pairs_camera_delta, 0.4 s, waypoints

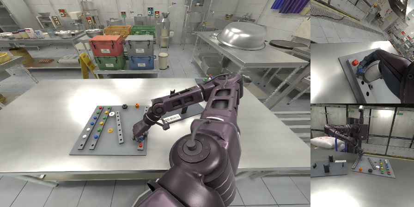R -69 178 525, -4 72 69, -88 31 -37, 8, tips 13 28 104, 20 47 105, 5 50 104, -9 36 47, -18 35 43. Base. Head -52 44. Camera 532, 0 -72 -70

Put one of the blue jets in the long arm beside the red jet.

position x=+0 y=+7 z=+8 rotation rx=-0.1 ry=+0.2 rz=-0.3 grip=-8 thumb thumb_x=+3 thumb_y=+23 thumb_z=-9 index index_x=-2 index_y=-11 index_z=-4 middle middle_x=+0 middle_y=-10 middle_z=-4 ring ring_x=+0 ring_y=-1 ring_z=+0 little little_x=+1 little_y=-1 little_z=+1 | base forward=+0 left=+0 turn_left=+0.0
